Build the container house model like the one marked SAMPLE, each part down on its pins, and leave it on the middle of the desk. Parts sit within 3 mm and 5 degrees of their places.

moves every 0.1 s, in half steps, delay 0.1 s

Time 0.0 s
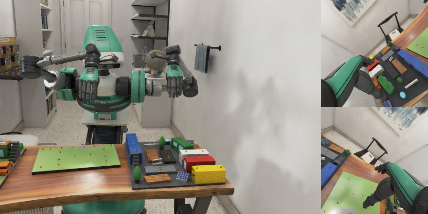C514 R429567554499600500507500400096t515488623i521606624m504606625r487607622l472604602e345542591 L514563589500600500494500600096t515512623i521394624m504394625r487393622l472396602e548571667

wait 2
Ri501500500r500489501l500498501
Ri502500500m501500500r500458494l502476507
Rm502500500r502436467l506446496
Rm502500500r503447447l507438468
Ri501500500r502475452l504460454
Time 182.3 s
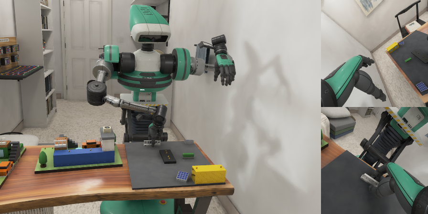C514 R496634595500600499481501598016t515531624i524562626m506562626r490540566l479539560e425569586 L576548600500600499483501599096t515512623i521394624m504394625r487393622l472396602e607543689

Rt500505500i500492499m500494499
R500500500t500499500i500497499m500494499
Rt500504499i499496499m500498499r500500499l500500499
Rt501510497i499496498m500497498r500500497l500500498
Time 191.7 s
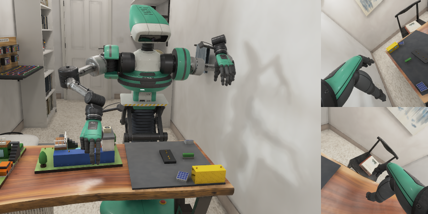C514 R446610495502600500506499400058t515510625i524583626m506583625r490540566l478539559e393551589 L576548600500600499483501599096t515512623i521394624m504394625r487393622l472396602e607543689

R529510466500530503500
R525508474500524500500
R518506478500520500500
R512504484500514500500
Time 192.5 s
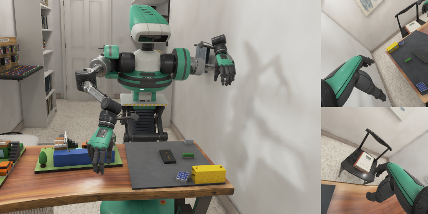C514 R455613485501600500478500402058t515510625i524583626m506583625r490540566l478539559e413552582 L576548600500600499483501599096t515512623i521394624m504394625r487393622l472396602e607543689

B500500501
B498503508
B496511523
B493519540
B490526554
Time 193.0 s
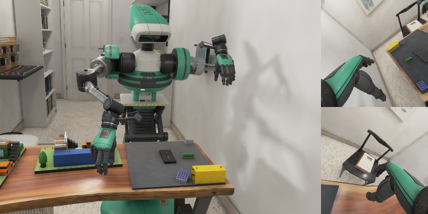C514 R460613485502600500481500402058t515510625i524583626m506583625r490540566l478539559e417552581 L578548603500600500480500598096t515512623i521394624m504394625r487393622l472396602e608543694

B487531564
B486535570
B486535571
B486533568
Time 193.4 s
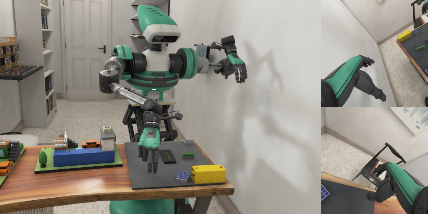C514 R506613493501600500498500400058t515510625i524583626m506583625r490540566l478539559e446552579 L601548629500600500463500593096t515512623i521394624m504394625r487393622l472396602e613543723

B488529561
B490524551
B493517536
B496509519
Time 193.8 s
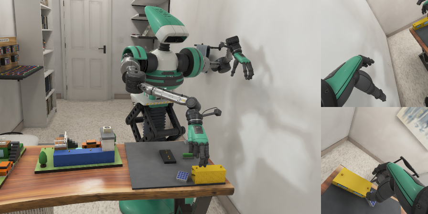C514 R549612509501600500516500401058t515510625i524583626m506583625r490540566l478539559e474552582 L618548660500600499447501585096t515512623i521394624m504394625r487393622l472396602e613543754

hold
hold
hold
R501500501
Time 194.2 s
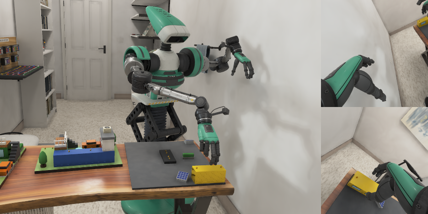C514 R555613512501600500519500402058t515510625i524583626m506583625r490540566l478539559e479552583 L620548666500600499445501583096t515512623i521394624m504394625r487393622l472396602e612543760

hold
hold
hold
hold
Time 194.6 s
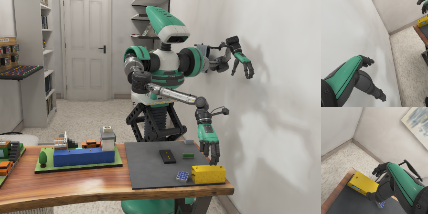C514 R556613512501600500519500402058t515510625i524583626m506583625r490540566l478539559e479552583 L620548666500600499445501583096t515512623i521394624m504394625r487393622l472396602e612543760

R498508496
R498516496
R498522496
R497524497497500500500
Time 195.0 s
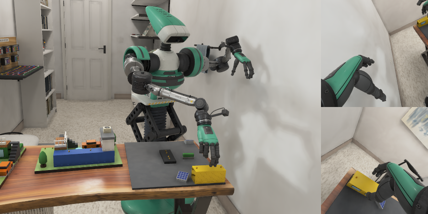C514 R555614512501600500519500402058t515510625i524583626m506583625r490540566l478539559e480553584 L620548666500600499445501583096t515512623i521394624m504394625r487393622l472396602e612543760

R497522497
R497514497
R500506497
hold
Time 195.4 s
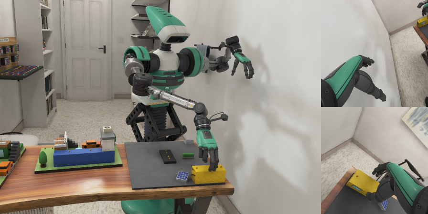C514 R555619511501600499519499402058t515510625i524583626m506583625r490540566l478539559e480555584 L620548666500600499445501583096t515512623i521394624m504394625r487393622l472396602e612543760

hold
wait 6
R501498501
hold
hold
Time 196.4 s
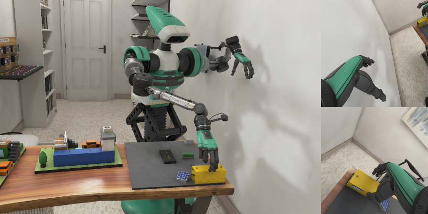C514 R555619511501600499519499402058t515510625i524583626m506583625r490540566l478539559e481555584 L620548666500600499445501583096t515512623i521394624m504394625r487393622l472396602e612543760

hold
R502502504501500499500
R503504508503500500500
R502510507
R500516503
R499520501
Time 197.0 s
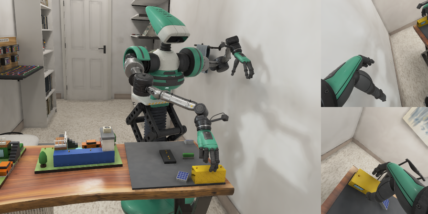C514 R556620512501600500519500402058t515510625i524583626m506583625r490540566l478539559e481555585 L620548666500600499445501583096t515512623i521394624m504394625r487393622l472396602e612543760

R500520500
R500516500
R500512500
hold
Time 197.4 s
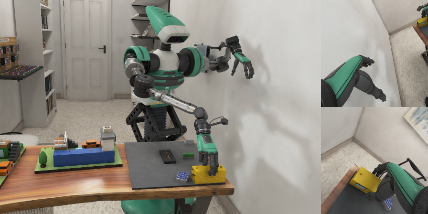C514 R556624512501600500519500402058t515510625i524583626m506583625r490540566l478539559e482557585 L620548666500600499445501583096t515512623i521394624m504394625r487393622l472396602e612543760

hold
hold
Rt500505500i500495500m500495500
hold
Rm500495500
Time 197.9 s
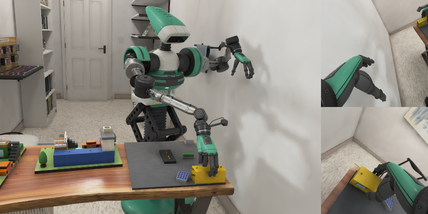C514 R556625512501600500519500402057t515511625i524582626m506583626r490540566l478539559e483557586 L620548666500600499445501583096t515512623i521394624m504394625r487393622l472396602e612543760

Rt500504500i500495500m500495500
Rt500504500i500495500m500495500
Rt500501500i500499500m500499500
Rt500508499i499497499m500497499r500500499
Rt501516498i499494499m500494498r500500497l501500497
Rt501520496i499491498m500491497
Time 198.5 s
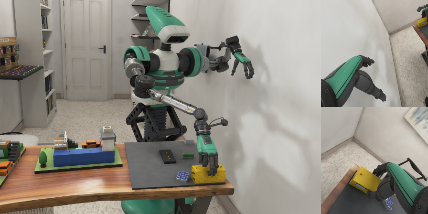C514 R556625512501600500519500402048t515514625i524577626m506578626r490540566l478539559e483557586 L620548666500600499445501583096t515512623i521394624m504394625r487393622l472396602e612543760

Rr500500497
R500492500t501520496i499489498m500490497r500500497l501501498
R499478501l501501498
R493456502t501519497r500500497l500500498
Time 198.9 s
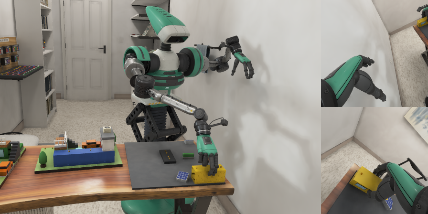C514 R556625512501600501519500402046t515516624i523577625m506577625r491540562l479540556e482557586 L620548666500600499445500583096t515512623i521394624m504394625r487393622l472396602e612543760

R485438502r500500497l500500498
R466434504
R442446509r499501497l500501498e422472482
R417458513500498500500e398474487
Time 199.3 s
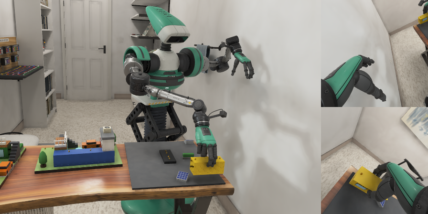C514 R553614513501600500519500402046t515516624i523577625m506577625r491540559l479540553e475553583 L620548666500600499445500583096t515512623i521394624m504394625r487393622l472396602e612543760

R399468515e385480494
R389472517r500501499l500501499e383482505
R387474518501498501500
R390470518500496500500
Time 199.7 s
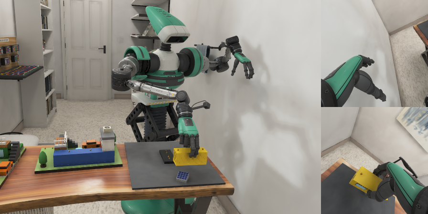C514 R533607516501600500520499402046t515516624i523577625m506577625r490541557l478541552e452549582 L620548666500600499445500583096t515512623i521394624m504394625r487393622l472396602e612543760

R389474519m499490498r500502499
R389474517
R389474517503498500500
R389474517
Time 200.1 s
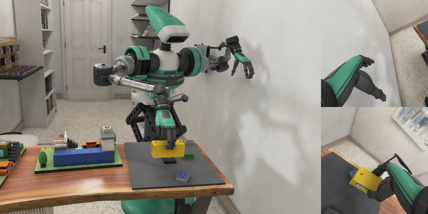C514 R510602519502600499522499402046t515516624i523577625m506577625r490543556l478542551e430545588 L620548666500600499445500583096t515512623i521394624m504394625r487393622l472396602e612543760

R390472518500498500500
R390472518500498500500
R389474519501498501500
R390472518501498501500
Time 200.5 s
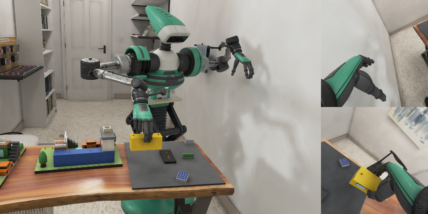C514 R487596523502600499523499403046t515516624i523576625m506576625r490543556l478542551e413540600 L620548666500600499445500583096t515512623i521394624m504394625r487393622l472396602e612543760

R390472518500496500500
R390472518e447484571
R390474518e457488569
R392476517500498500500
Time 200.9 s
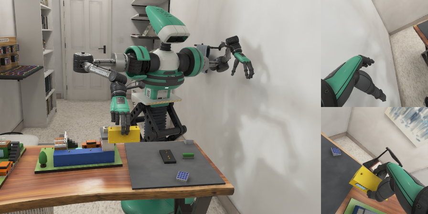C514 R464591527501600499525499403046t515516624i523576625m506576625r490543556l478542551e400535614 L620548666500600499445500583096t515512623i521394624m504394625r487393622l472396602e612543760

R389478517
R390484518501498501500
R390492518
R399508518500498500500
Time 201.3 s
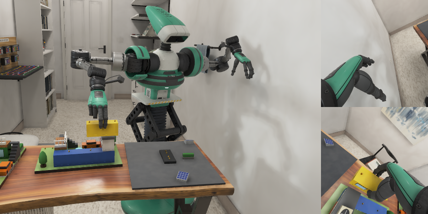C514 R441587530501600499526499403046t515516624i523576625m506576625r490543556l478542551e394533629 L620548666500600499445501583096t515512623i521394624m504394625r487393622l472396602e612543760

R413526514500498500500
R432544511
R452558507
R470562505
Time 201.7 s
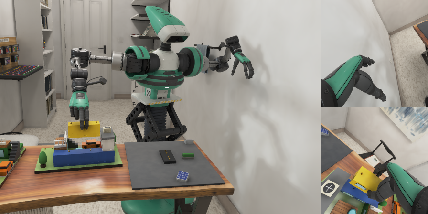C514 R423592533501600499527499404046t515516624i523576625m506576625r490543556l478542551e391532637 L620548666500600499445501583096t515512623i521394624m504394625r487393622l472396602e612543760

R483554503
R493542502
R497528500e501508496
R500516500
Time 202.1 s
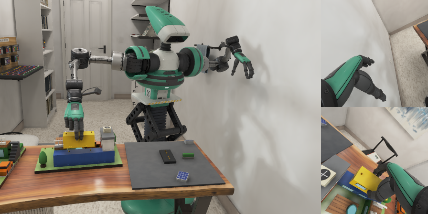C514 R418604534501600499527499404046t515516624i523576625m506576625r490543556l478542551e391533636 L620548666500600499445501583096t515512623i521394624m504394625r487393622l472396602e612543760

hold
R501498501
hold
Rt500520496i500490499
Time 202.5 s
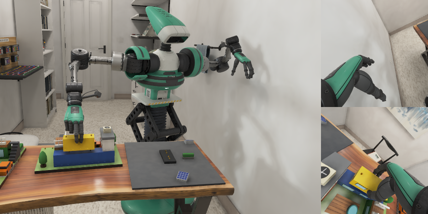C514 R418606534501600499527499404046t515516624i523576625m506576625r490543556l478542551e391533636 L620548666500600499445501583096t515512623i521394624m504394625r487393622l472396602e612543760

hold
R500498500
hold
hold
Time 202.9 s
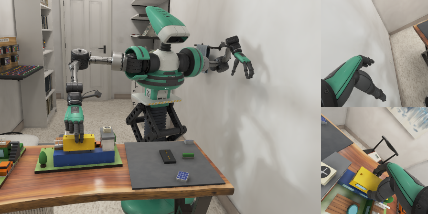C514 R418606534501600499527499404046t514516624i524576626m506577625r490543556l478542551e391533636 L620548666500600499445501583096t515512623i521394624m504394625r487393622l472396602e612543760

R501500501500498500500
R501504501501498499500
R503508503501498499500
R502508504503498500500
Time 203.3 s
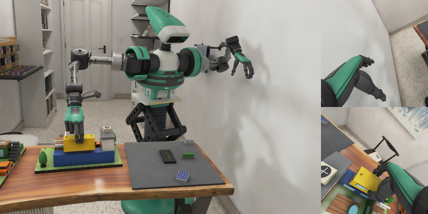C514 R418607534502600500528500404046t514516624i524576626m506577625r490543556l478542551e392534636 L620548666500600499445501583096t515512623i521394624m504394625r487393622l472396602e612543760

R500506503
R500504500
R500504500
R500506500
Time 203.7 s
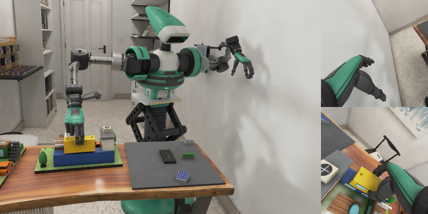C514 R419609534501600501529501404046t514516624i524576626m506577625r490543556l478542551e392534635 L620548666500600499445501583096t515512623i521394624m504394625r487393622l472396602e612543760

R500506500
R500506500
R500506500
Rt502520496
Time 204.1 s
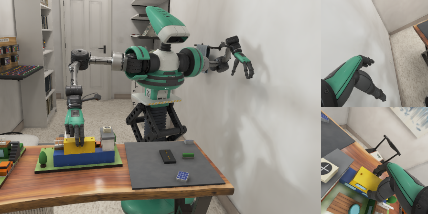C514 R419610534501600501529501404046t515516624i524576626m506576625r490543556l478542551e392534634 L620548666500600499445501583096t515512623i521394624m504394625r487393622l472396602e612543760

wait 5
Rt501510499i499495499m500495499
Rt500499500i500499500m500499500
Ri500501500m500501500
Rt500499500i500502500m500502500
Rt500499500i500503500m500503500
R500496500t500498500i500503500m500503500
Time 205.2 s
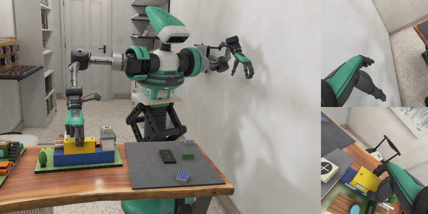C514 R419611534501600501529501404050t515513624i524578626m506578625r490543556l478542551e392534634 L620548666500600499445501583096t515512623i521394624m504394625r487393622l472396602e612543760

R500482500t500496500i500505500m500504500r500498504l500498502
R501466501500498500500t500498500i500503500r500499503l501498503
R510452504499496499500t500496500i500505500m500505500r500498507l501498506
R521444506500490500500
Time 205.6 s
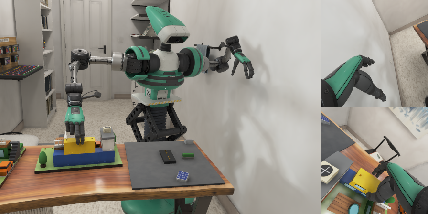C514 R419606535501600501530501405057t515510624i524582626m506582625r490542559l479540554e392534635 L620548666500600499445501583096t515512623i521394624m504394625r487393622l472396602e612543760

R547450511500480500500r500500504
R569460517500470500500r500500502l500500502
R586466522500464500500r500500502l500500502e501510493
R590468524500460500500
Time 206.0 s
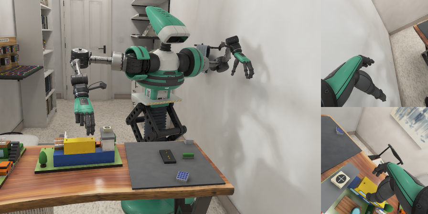C514 R430597538501600501545500411063t515508624i524585626m506585625r490541564l479539558e391533637 L620548666500600499445501583096t515512623i521394624m504394625r487393622l472396602e612543760

R593472524501460499500
R593478526501460499500r500499501
R594486525501460499500
R593500524501460499500
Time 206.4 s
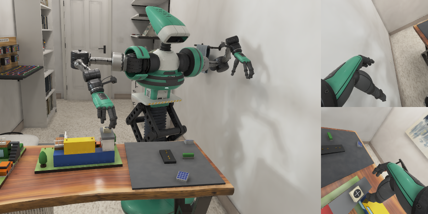C514 R449591543501600501568500427063t515508624i524585626m506585625r490540565l479539559e392534634 L620548666500600499445501583096t515512623i521394624m504394625r487393622l472396602e612543760

R593520524501460499500
R591536525500460500500
R591546525499458499500
R591552525500460497500
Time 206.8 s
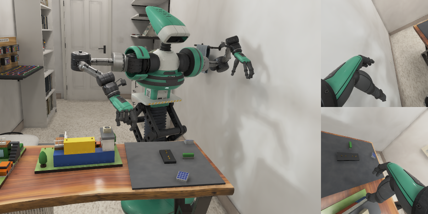C514 R468596548500600501587501450063t515508624i524585626m506585625r490540566l479539559e395535625 L620548666500600499445501583096t515512623i521394624m504394625r487393622l472396602e612543760

R591554525501460499500
R591554525500460500500
R591554525500460500500
R591554525500460497500
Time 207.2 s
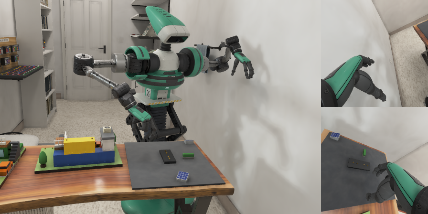C514 R488607553500600502597501478063t515508624i524586626m506585625r490540566l479539559e402538612 L620548666500600499445501583096t515512623i521394624m504394625r487393622l472396602e612543760

R590552524500460497500
R586550522500462500500
R577546523500468500500e562518448
R566544520499472499500e561514455
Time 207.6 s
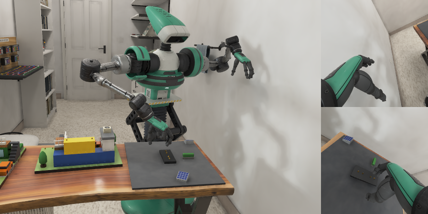C514 R506618558500600502600500506063t515508624i524586626m506585625r490540566l479539559e414543598 L620548666500600499445501583096t515512623i521394624m504394625r487393622l472396602e612543760

R547542511499480499500e548518469
R529542507501488499500e535520480
R513534504501494499500
R504522501
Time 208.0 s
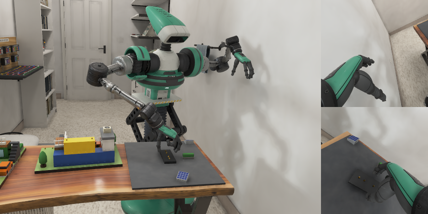C514 R515627561500600503598500519063t515508624i524586626m506585625r490540566l479539559e425546591 L620548666500600499445501583096t515512623i521394624m504394625r487393622l472396602e612543760

R500512500
hold
hold
hold
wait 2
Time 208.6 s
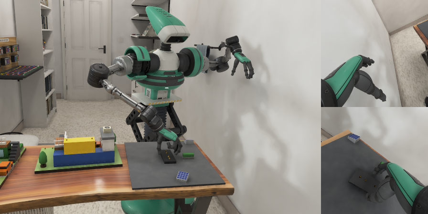C514 R515630561500600502598499519063t515508624i524586626m506585625r490540566l479539559e426548591 L620548666500600499445501583096t515512623i521394624m504394625r487393622l472396602e612543760

hold
R500510503497500500500
R499518504494500500500
R499520504
R499516501
hold
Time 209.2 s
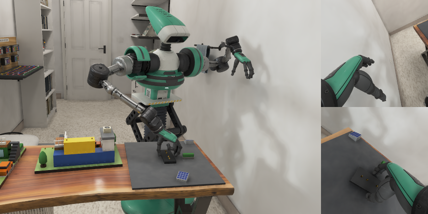C514 R515632561500600500598500519063t515508624i524586626m506585625r490540566l479539559e426548591 L620548666500600499445501583096t515512623i521394624m504394625r487393622l472396602e612543760

hold
hold
Rt500505500i500495500m500495500
hold
Rt500505500m500495500
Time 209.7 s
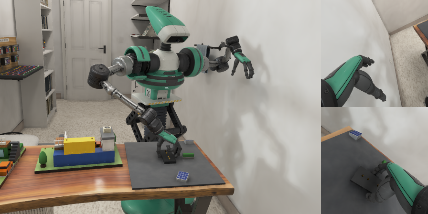C514 R515634561500600500598500519062t515508624i524585626m506585625r490540566l479539559e426549591 L620548666500600499445501583096t515512623i521394624m504394625r487393622l472396602e612543760

Rt500504500i500495500m500495500
Rt500499500i500495500m500498500
Rt500501500i500499500m500499500
R499500501t501507499i500499499m500498499r500500499
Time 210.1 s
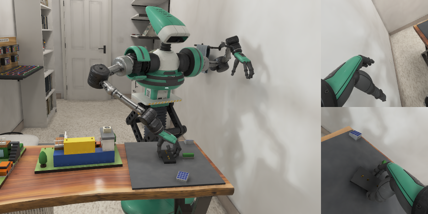C514 R515634561500600500598500519054t515510624i524579626m506580626r490540566l479539559e426549591 L620548666500600499445501583096t515512623i521394624m504394625r487393622l472396602e612543760

Rt501514499i499497500m500495499r500500497l500500497
Rt501516498i499494499m500493498l501500497
Rr500500497
R500492500500502500500t500515498i500491499m500491498r500500497l501501498
R499478499l500500498
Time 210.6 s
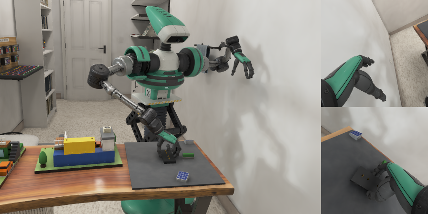C514 R515634561500600500598500519051t515513624i524580625m506580625r490540563l479539557e426549591 L620548666500600499445501583096t515512623i521394624m504394625r487393622l472396602e612543760

R490460496500506500500r500500497l500500498
R473448494500512500500i499492499r500500497l500500498
R451440488500520500500
R430438481500530500500r500501498l500501498
